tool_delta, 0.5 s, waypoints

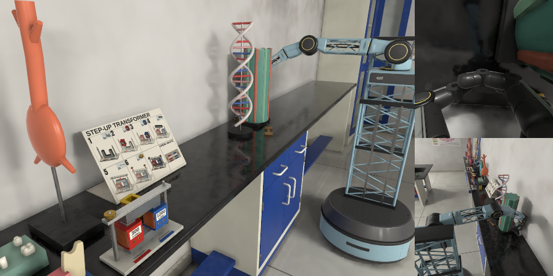R 290 585 2108, 1 100 -4, -52 -3 -86, 41, tips 0 -33 158, 30 -26 126, 0 31 160, -30 124 157. Base. Camera 594, -1 34 94, 100 2 0

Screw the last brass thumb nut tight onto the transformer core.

R499502495501500500499t500499500i500501494m500500500r500503497 B500500500
